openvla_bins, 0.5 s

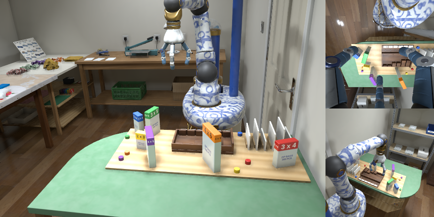R 53 -202 1214, 5 92 38, 75 22 -62, 101, tips 0 -62 147, 49 28 147, -49 28 147. Base. Camera 596, -5 -92 -38

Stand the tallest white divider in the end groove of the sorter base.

186 156 105 132 214 163 114 128 139 128 116 121 128 140 121 128 128 128 128
